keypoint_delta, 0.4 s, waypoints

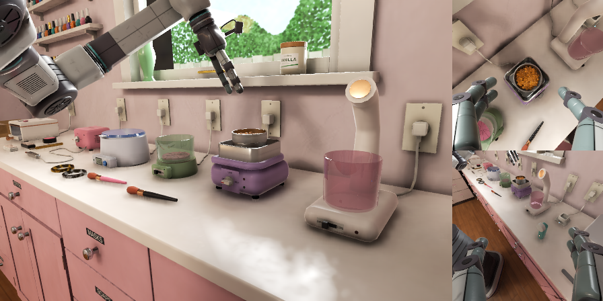R 249 -28 88, -16 56 81, 97 -4 23, 126, tips 0 -75 146, 12 74 147, -12 74 147. L 21 13 738, 43 90 4, 10 0 -100, 100, tips 0 59 145, 12 -58 147, -12 -58 147. Camera 272, -1 23 97, 100 3 0

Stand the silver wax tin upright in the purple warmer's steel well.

done
